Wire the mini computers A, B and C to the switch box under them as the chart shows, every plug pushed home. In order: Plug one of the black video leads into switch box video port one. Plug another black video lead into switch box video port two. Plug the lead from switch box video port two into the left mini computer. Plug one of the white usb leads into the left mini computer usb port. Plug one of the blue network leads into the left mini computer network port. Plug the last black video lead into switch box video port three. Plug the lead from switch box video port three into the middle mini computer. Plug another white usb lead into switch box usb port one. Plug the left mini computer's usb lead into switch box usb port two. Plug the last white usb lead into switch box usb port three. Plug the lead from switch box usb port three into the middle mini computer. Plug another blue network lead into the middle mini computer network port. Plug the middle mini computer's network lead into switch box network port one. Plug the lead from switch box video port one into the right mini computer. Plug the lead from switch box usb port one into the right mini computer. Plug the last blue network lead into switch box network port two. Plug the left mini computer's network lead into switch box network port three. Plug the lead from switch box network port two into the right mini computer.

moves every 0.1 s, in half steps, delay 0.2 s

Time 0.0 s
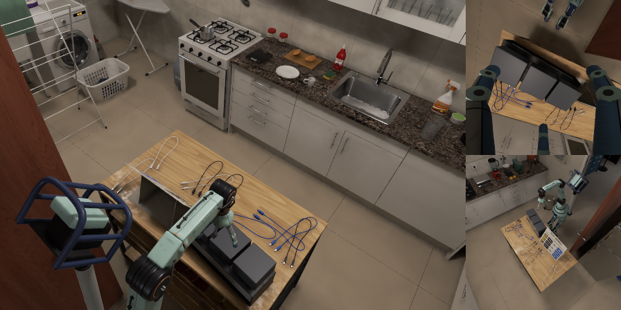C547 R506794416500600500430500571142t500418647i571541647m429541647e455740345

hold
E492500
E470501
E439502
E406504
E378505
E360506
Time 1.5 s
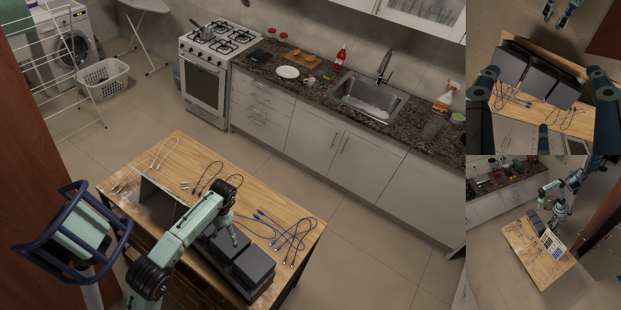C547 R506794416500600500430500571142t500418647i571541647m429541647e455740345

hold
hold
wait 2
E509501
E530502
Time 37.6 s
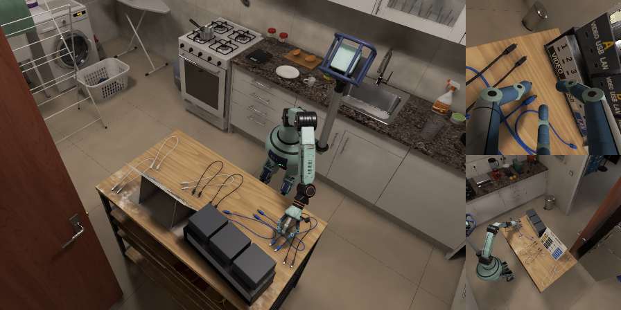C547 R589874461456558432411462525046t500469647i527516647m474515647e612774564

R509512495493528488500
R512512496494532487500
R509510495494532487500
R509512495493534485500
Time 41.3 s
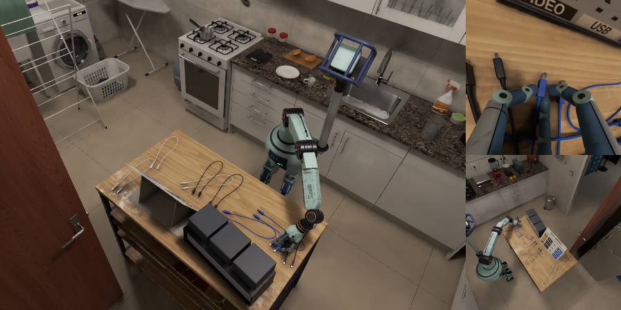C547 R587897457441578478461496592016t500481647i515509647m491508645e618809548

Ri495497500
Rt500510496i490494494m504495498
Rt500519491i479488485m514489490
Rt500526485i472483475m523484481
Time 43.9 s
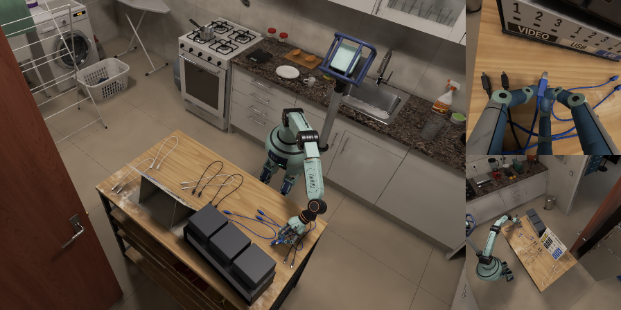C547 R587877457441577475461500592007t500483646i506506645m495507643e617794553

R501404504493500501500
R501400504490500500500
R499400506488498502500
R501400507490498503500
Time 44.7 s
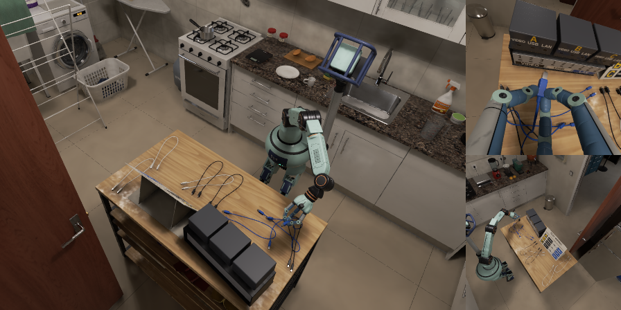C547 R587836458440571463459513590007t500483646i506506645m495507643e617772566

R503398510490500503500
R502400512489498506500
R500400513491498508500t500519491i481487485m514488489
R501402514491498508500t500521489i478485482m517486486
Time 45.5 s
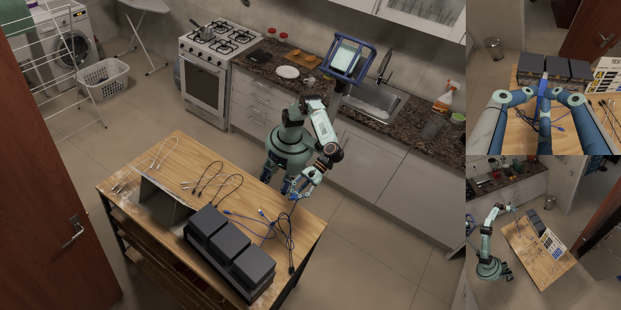C547 R588792463437560451455523586006t500483646i506506645m495507643e617758580

R503402523493500511500
R505406525493500511500
R504406527493500511500
R505406535496502511500
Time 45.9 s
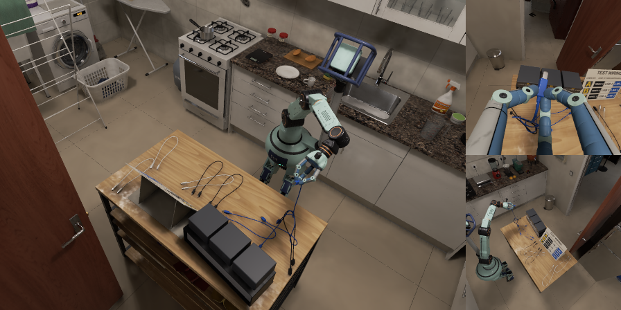C547 R588771467433553447453525585006t500483646i506505645m495507643e618754585

R506410539499502511500
R507418541500502513500
R507428543502502512500
R506436542500500510500
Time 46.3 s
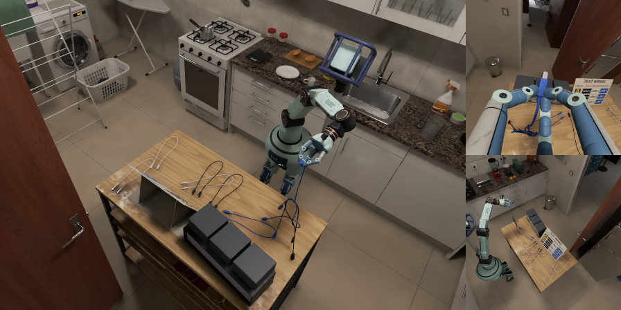C547 R589751474429546446451524584006t500483646i506505645m495507643e620752589

R504446540501500507500
R503452536501502507500
R506458529501502507500
R506468526502500506500
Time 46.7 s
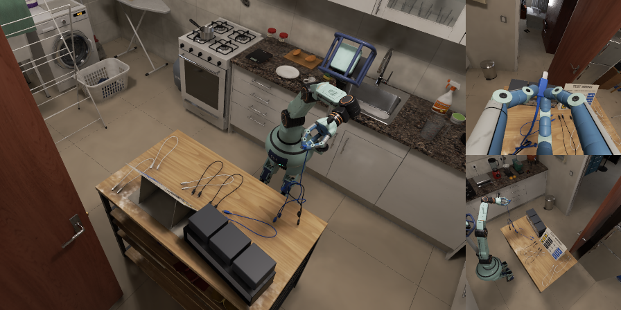C547 R591736483426541446450520584006t500483646i506505645m495507643e621749593

R504474527504500505500
R501484527504500502500
R502492522504500502500
R502498512
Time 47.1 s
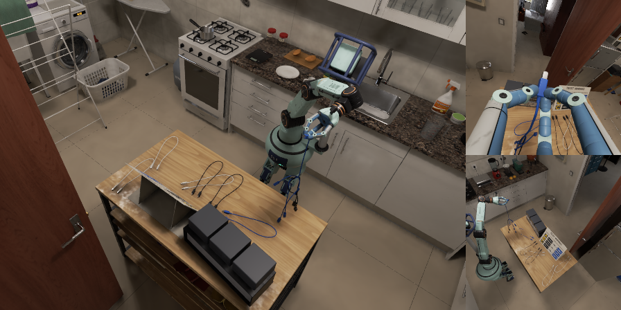C547 R592729489424538447449516585006t500483646i506505645m495507643e621747596

hold
hold
hold
hold
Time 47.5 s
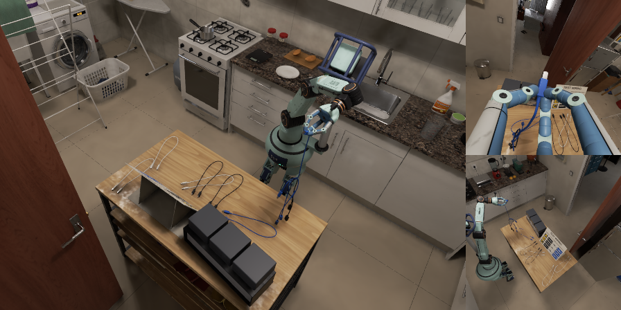C547 R592728492424538448449514585006t500483646i506505645m495507643e621746599

hold
hold
hold
R500500500500498500500
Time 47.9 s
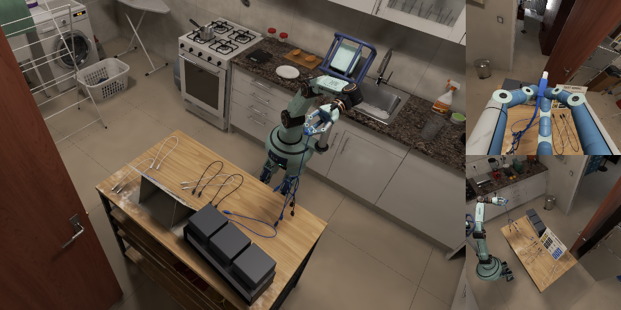C547 R592728492424539448449514585006t500483646i506505645m495507643e621746599

hold
hold
hold
hold
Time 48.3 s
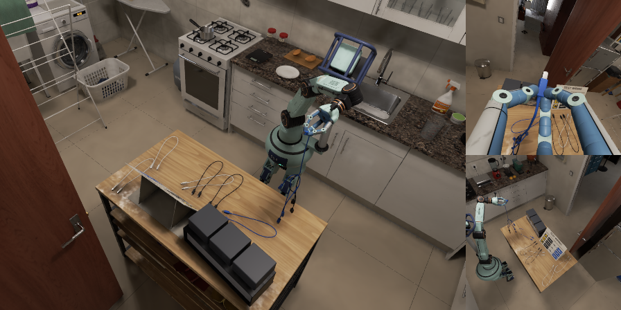C547 R592728492424538447448514584006t500483646i506505645m495507643e620746599

hold
hold
hold
hold
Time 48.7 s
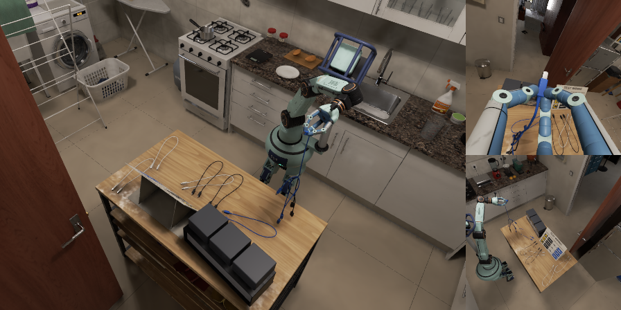C547 R592728492424539447448514584006t500483646i506505645m495507643e620746599

hold
hold
hold
hold
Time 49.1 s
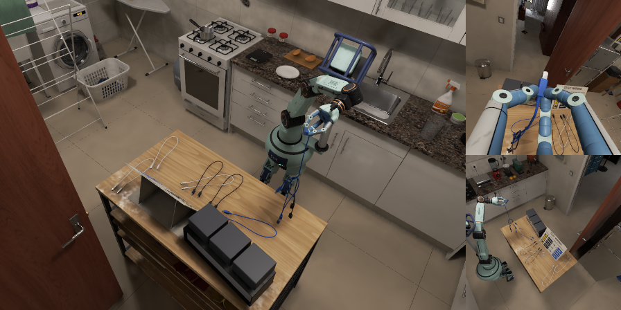C547 R592728492424539447448514584006t500483646i506505645m495507643e620746599

hold
Ri475484479m520484482
hold
hold
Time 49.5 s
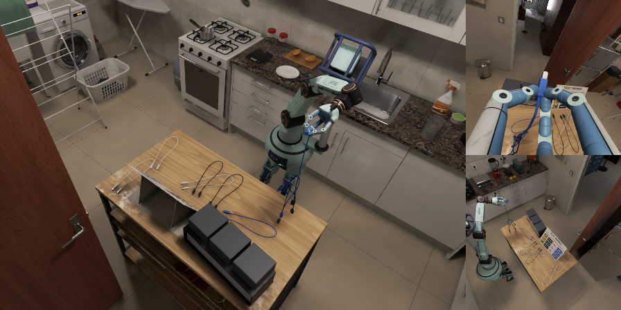C547 R592728492424539447448514584006t500483646i506505645m495507643e620746599

hold
hold
hold
hold
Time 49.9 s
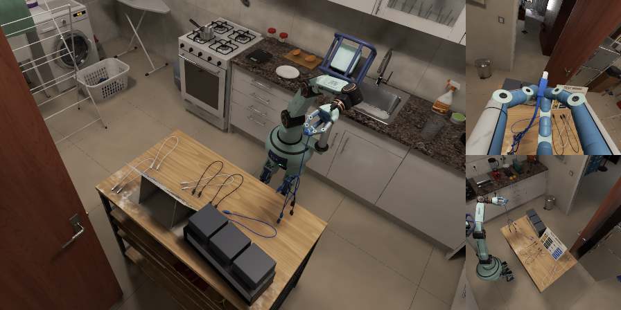C547 R592728492424539447448514584006t500483646i506505645m495507643e620746599

hold
hold
hold
hold
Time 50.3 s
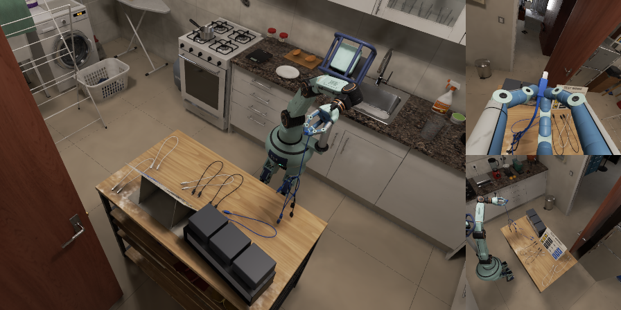C547 R592728492424539447448514584006t500483646i506505645m495507643e620746599

hold
hold
hold
hold
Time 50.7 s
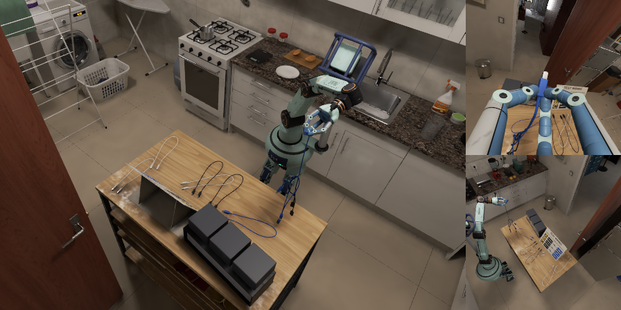C547 R592728492424539447448514584006t500483646i506505645m495507643e620746599

hold
hold
R493498501498502501500
R483498501
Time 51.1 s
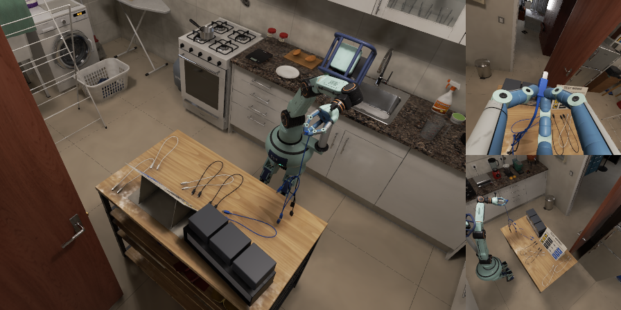C547 R592728492424539447448514584006t500483646i506505645m495507643e620746599

R471494503498504501500
R463490505498506504500
R460486504498506504500
R457484507498506504500
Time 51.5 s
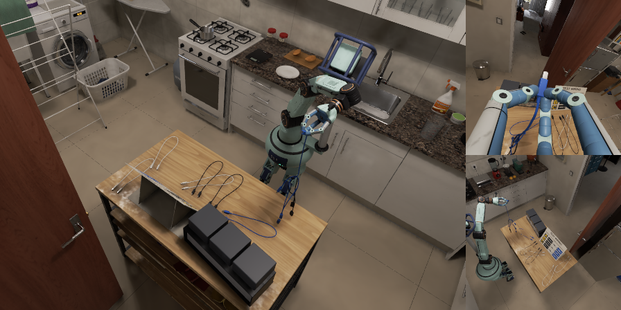C547 R588727492423537448450515585006t500483646i506505645m495507643e619746599

R451484509497506505500
R444482510495508507500
R430480513496510508500
R420480513496510508500
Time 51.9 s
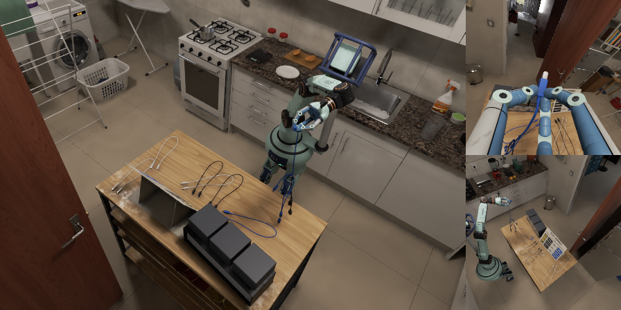C547 R578724494420534451453514587006t500483646i506505645m495507643e617745599

R417480519496512508500
R415480523495512509500
R419482524495512509500
R419484527495512509500
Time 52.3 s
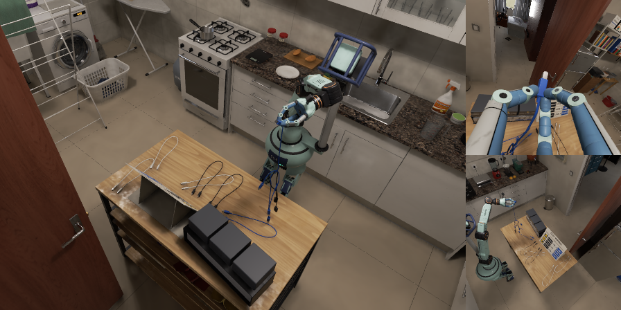C547 R562720497414528457459514590006t500483646i506505645m495507643e613746599

R420488529498512510500
R420490532498512510500
R420494534496512508500
R419496537496512508500
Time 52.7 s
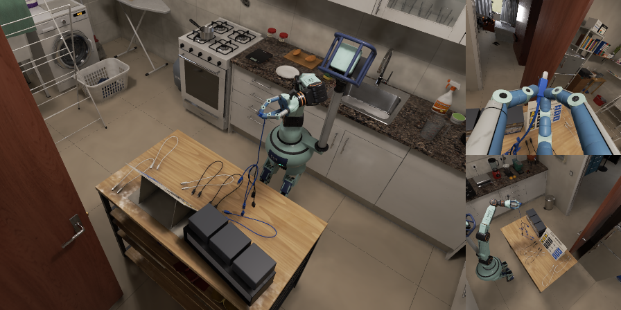C547 R543716503409520464466515593006t500483646i506505645m495507643e608745601

R422498540498510510500
R423502542498510510500i475485479m520483481
R426500545496512508500
R425500548498512507500
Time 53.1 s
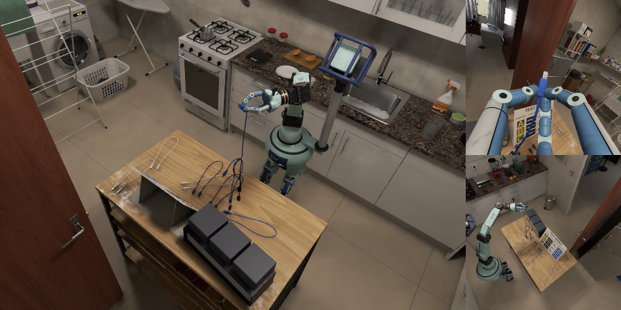C547 R525715511405513471473515595006t500483646i506505645m495507643e604744605

R427502549499512506500
R429500552499512506500
R430498554498512504500
R433500557500512503500
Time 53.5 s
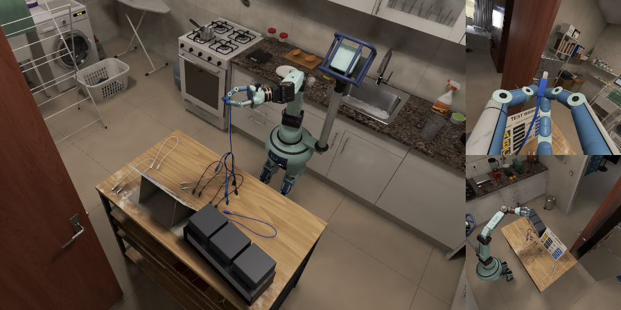C547 R508715521402508480481515597006t500483646i506506645m495507643e601743609

R436500557500512503500
R437498562500512503500
R438500563501512502500
R439500565500512500500
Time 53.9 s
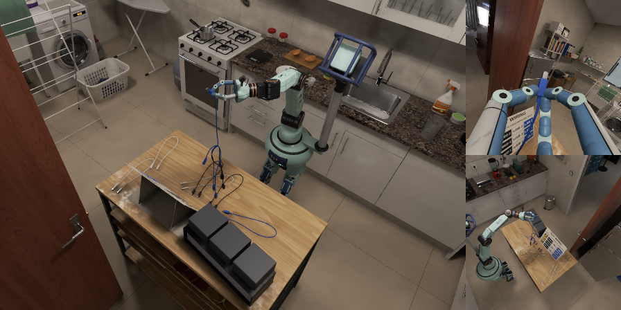C547 R493715534401505488489516598006t500483646i506506645m495507643e598743611

R442500565500510500500
R445498568500510500500
R446498573500512500500
R449500570500512500500
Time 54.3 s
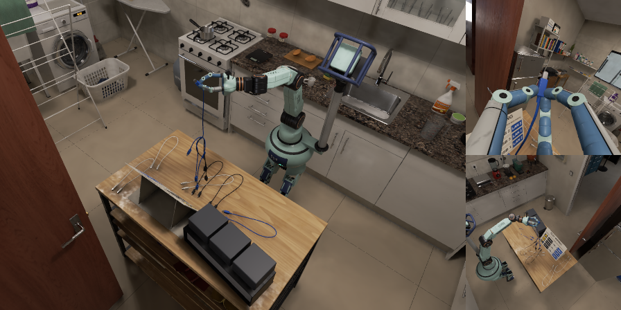C547 R480715548400504496497515599006t500483646i506506645m495507643e595743613

R451500573500512500500
R453500575500512500500
R455498578500512500500
R457500577500512500500
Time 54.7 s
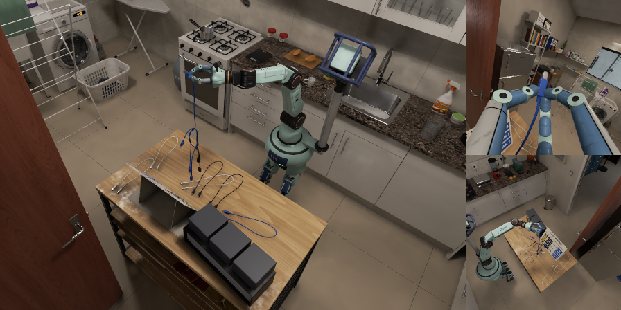C547 R468715564400505505505516599006t500483646i506506645m495507643e592743615

R461500576500510500500
R464500573500510500500
R471498565500510500500
R473500558500508500500
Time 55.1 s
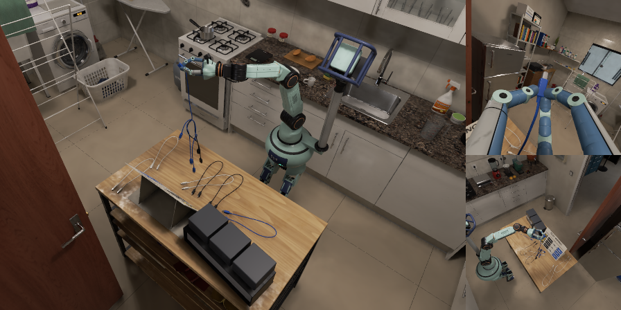C547 R460715579401505512513516598006t500483646i506506645m495507643e589744618

R478500549500508500500
R483500542500506500500
R486498537500506500500
R488498533
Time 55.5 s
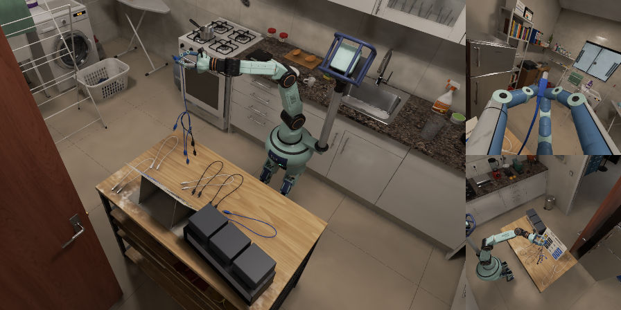C547 R452715594402505519519516597006t500483646i506506645m495507643e586744620

R490500526501504502500
R492500519
R498500510500502500500
hold
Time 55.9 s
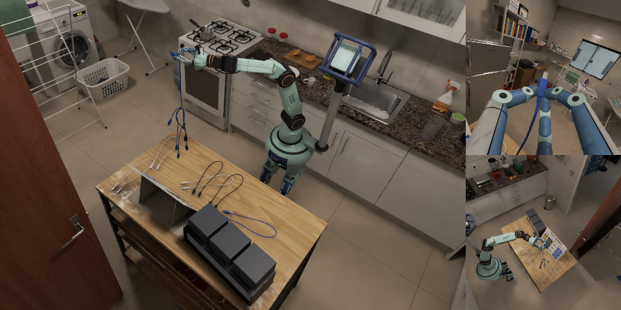C547 R450715602403504522522515596006t500483646i506506645m495507643e585744621

hold
hold
hold
hold
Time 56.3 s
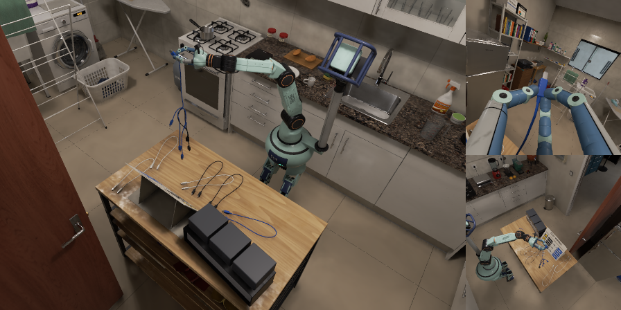C547 R449715603403504523523515596006t500483646i506506645m495507643e585744621

hold
hold
hold
hold
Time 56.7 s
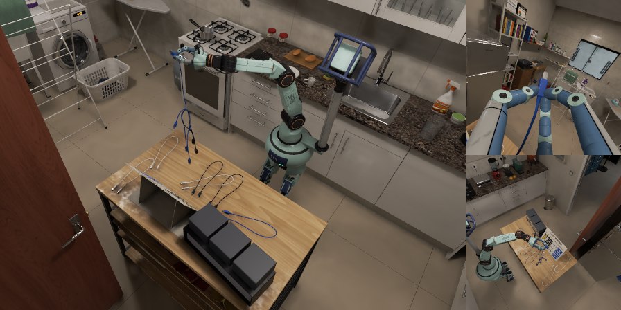C547 R449715603403504523523515596006t500483646i506506645m495507643e584744621

E494499
E474495
E444489
E420483
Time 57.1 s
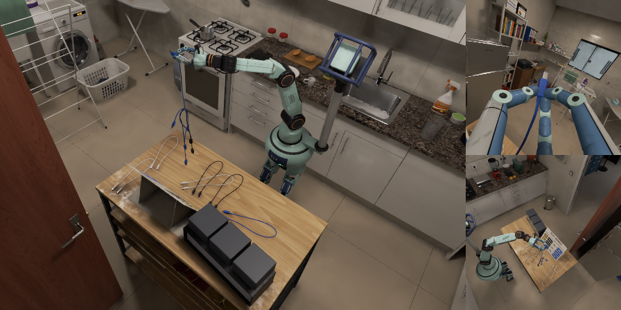C547 R449715603403504523523515596006t500483646i506506645m495507643e584744621

E416482
E433486
hold
Ri476485479m519483481
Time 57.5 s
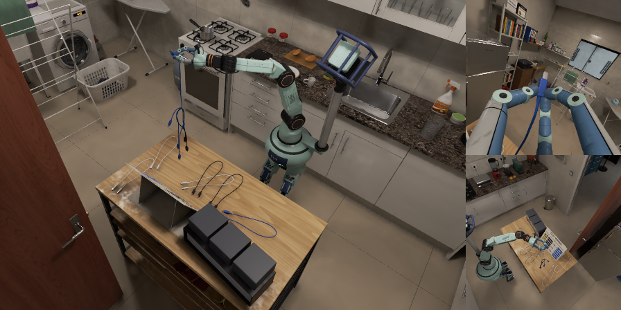C547 R449715603403504523523515596006t500483646i506506645m495507643e584744621

Ri477485480
hold
Ri478485480m518483481
hold
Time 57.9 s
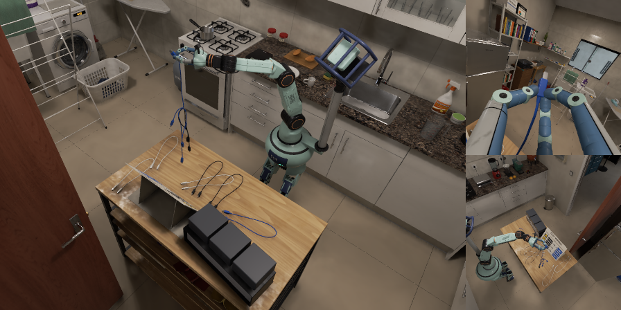C547 R449715603403504523523515596006t500483646i506506645m495507643e584744621

Rt500525486i479485481
Rm518483482
Ri478485481m519483482
hold
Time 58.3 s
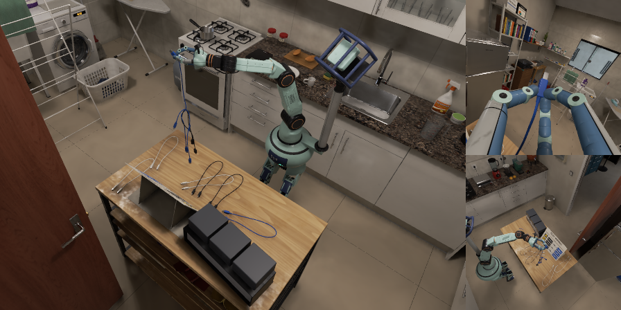C547 R449715603403504523523515596006t500483646i506505645m495507642e584744621

hold
R496522504
R487550512
R489508512m520483482
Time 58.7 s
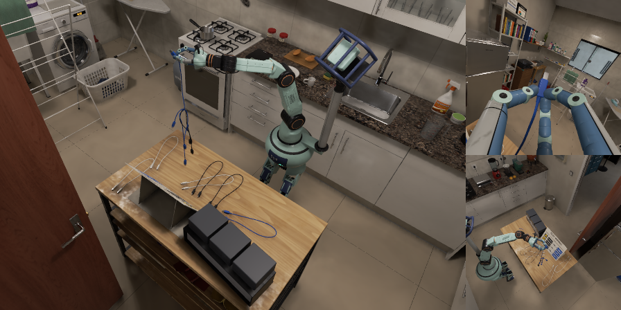C547 R449715603403504523523515596006t500483646i506505645m495507642e584744621

R496424507
R507434495
R517536479
R523572476
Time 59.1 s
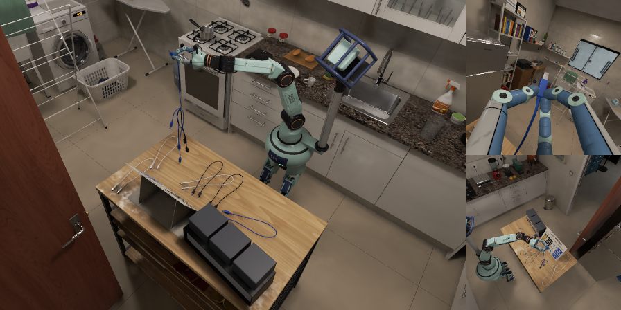C547 R447713605403504523523516596006t500483646i506505645m495507642e582745621

R518486487
R501430503
R478508516
R473568522
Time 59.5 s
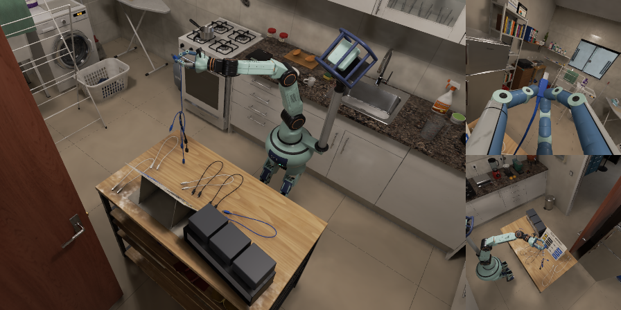C547 R451715601403504523523515596006t500483646i506506645m495507642e586744621

R487500516
R502426505
R511482488
R520574474
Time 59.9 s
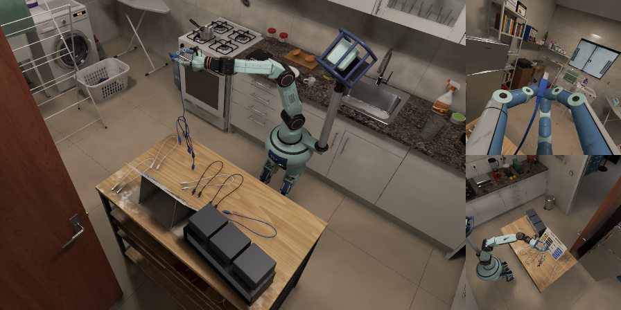C547 R447716605403504523523516596006t500483646i506506645m495507642e584745621

R522538480t500525485i477485482m520484484
R513438493
R490460511i478485482m520485484
R473560522t500519490i484489489m513488490
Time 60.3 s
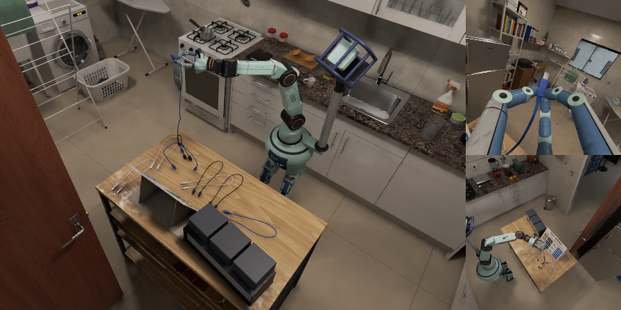C547 R451718601403504523523515596006t500483646i506506645m495507642e587743621

R478546520t500520489i482488487m515487489
R495448511t500522487i479486484m517486486
R505428498t500525485i476484480m520484482
R509500487t500520490i482487487m515487489
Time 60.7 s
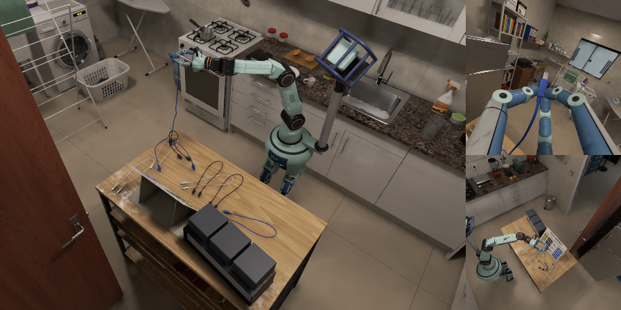C547 R447719604403504523523515596007t500483646i506506646m495507643e585744622

R509540487t500520489i482487486m515487488
R509526496t500523487i479486483m518485485
R503506499t500525485i476484480m520484482
R498502499t500520489i482487486m515487488
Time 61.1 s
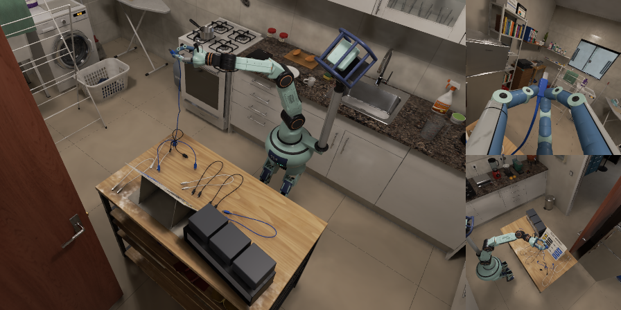C547 R449714603403504523523515596007t500483646i506506646m495507643e584745621

Rt500518491i484489489m513488490
hold
hold
R502498501
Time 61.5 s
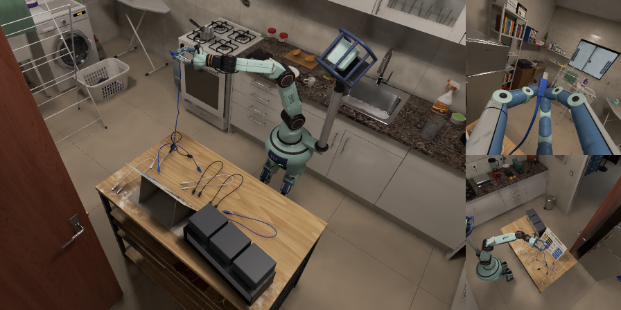C547 R449715603403504523523515596007t500483646i506506646m495507643e584744621

hold
hold
hold
hold
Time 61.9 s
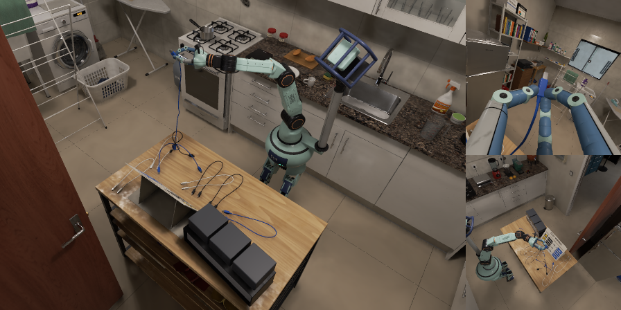C547 R449715603403504523523515596007t500483646i506506646m495507643e585744621

hold
hold
hold
hold
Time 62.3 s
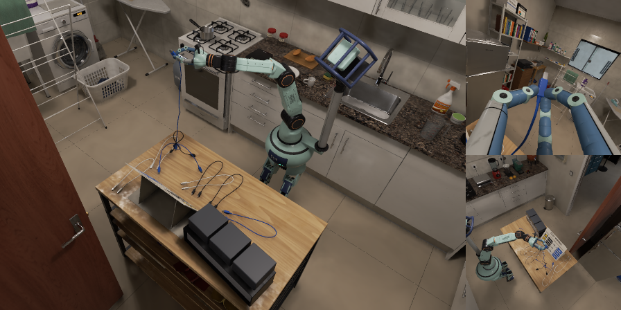C547 R449715603403504523523515596007t500483646i506506646m495507643e585744621

hold
hold
R499466502503500508500
R498444504504500515500
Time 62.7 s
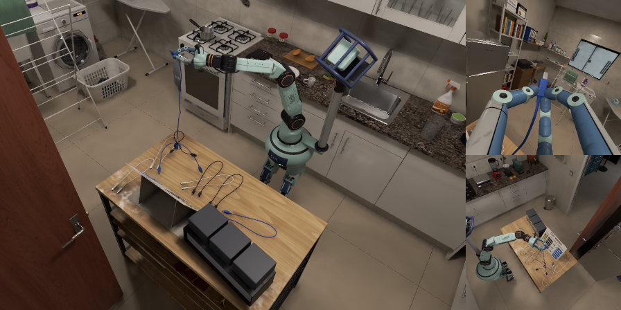C547 R449715603403504523523515596007t500483646i506506646m495507643e585744621

R500484500504500520500
R505528494505500521500
R519484480505500521500t500520489i482486486m516486487
R526426475505500521500t500523487i479485483m518485484
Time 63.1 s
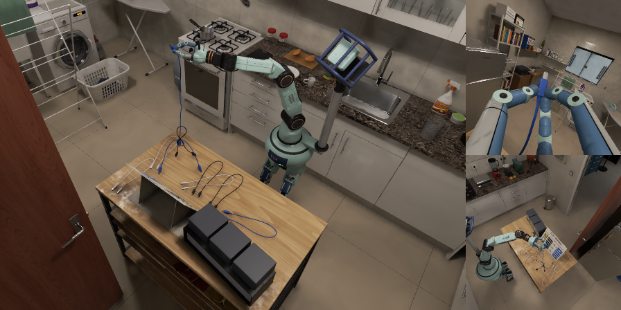C547 R449709603403495523522516596007t500483646i506506646m495507643e584744621

R519462480504500518500t500525485i476484480m521483481
R508518488504500518500
R496482503505500521500
R490426511504500522500
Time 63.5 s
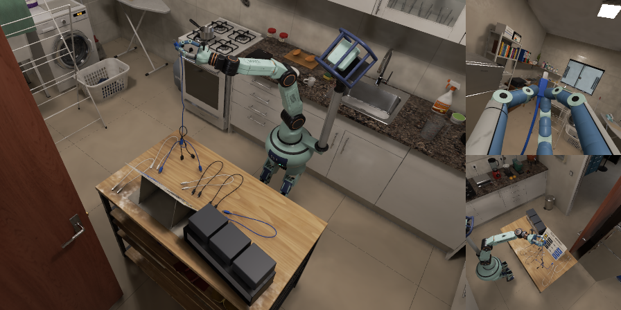C547 R453702599405480523520515597006t500483646i506506646m496507643e587743621

R492464507504500520500t500522487i479485483m518485484
R502518496506500519500t500523487i478484482m519484483
R518480482505500521500t500524486i477484481m520483482
R526424475505500521500i477484480
